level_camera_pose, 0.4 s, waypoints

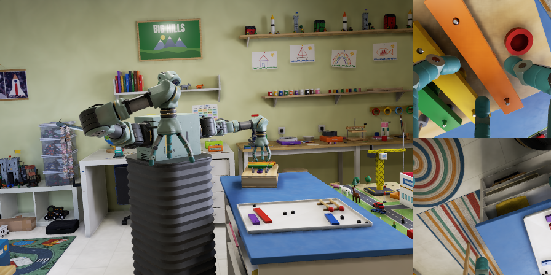R -140 226 1380, 0 100 0, 77 0 64, 142, tips 0 -82 147, 71 41 147, -71 41 147. L 335 432 2452, 1 100 5, 21 -5 98, 54, tips 0 35 146, 31 -17 146, -30 -17 146. Base. Camera 557, -1 11 99, 100 5 0
R465556595500600500577500564142t500500500i500500500m500500500 L584608863501600505521495598054t500500500i500500500m500500500 B500500500

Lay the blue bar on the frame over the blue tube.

L584601863500600505521495598053
